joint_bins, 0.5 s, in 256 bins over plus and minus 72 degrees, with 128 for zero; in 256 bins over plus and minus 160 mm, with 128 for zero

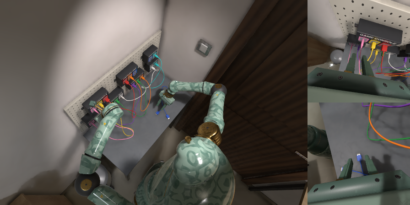R joints 58 79 -81 95 130 -62 -63, 398 -384 894, 9 50 -86, 99 -17 0, 37. L joints 106 9 -86 82 105 -106 105, 571 -6 1181, 51 -1 -86, -3 -100 0, 19. Torso joints 377. Base. Camera 198 195 2103, 19 -42 -89, -80 -58 11

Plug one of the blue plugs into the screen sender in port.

126 125 128 124 130 129 122 85 141 149 114 172 141 124 170 43 127 128 128 128
